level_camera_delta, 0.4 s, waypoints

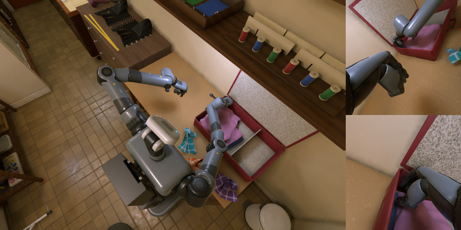R 411 1141 707, 5 98 19, 88 -14 45, 30, tips 17 23 124, 26 70 125, 6 68 124, -13 40 66. L 64 1003 701, 0 100 -2, -100 -1 -6, 0, tips 23 -44 81, 24 -48 124, 6 -43 75, -13 -40 67. Base. Camera 1218, 0 88 47, 100 0 0

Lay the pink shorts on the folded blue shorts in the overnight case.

R503465495500500500502t500501500i500500500m500507501r500500499 L501500500500500500500t500500500i500501500m500500500r500500500 B500500500
